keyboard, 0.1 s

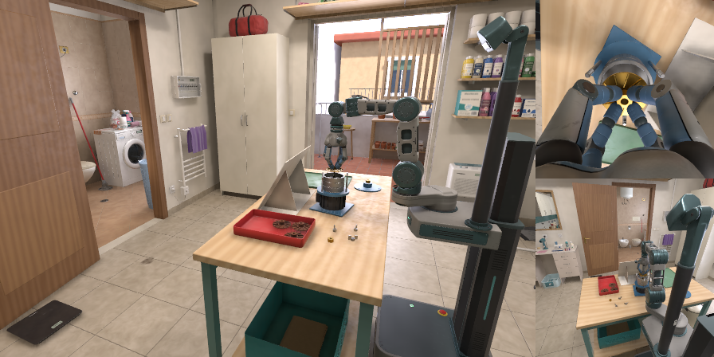R 315 362 1382, 0 100 0, -66 0 75, 17, tips 0 -18 157, 18 0 157, 0 18 157, -19 0 157. Base. Camera 585, 0 29 96, 100 1 0

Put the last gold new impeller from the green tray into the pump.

> f2 w1 x15
